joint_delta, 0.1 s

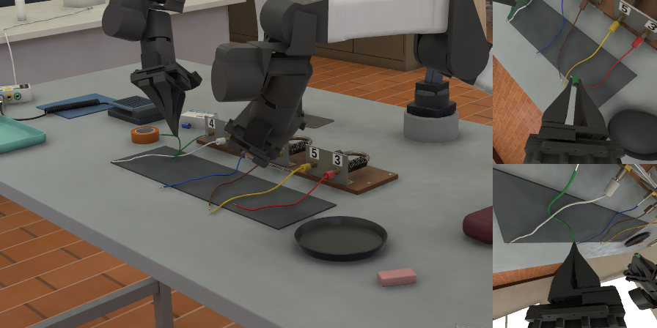R joints -4 7 113 40 63 -29, 401 -264 884, 33 44 -84, -54 82 21, 0. L joints 25 61 27 85 58 44, 452 -11 916, -14 -53 -84, -33 82 -46, 11. Camera 1302 758 1293, -68 -65 -33, -68 73 -4

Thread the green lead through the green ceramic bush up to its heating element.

R502483519499462434500 L514475554452455542497
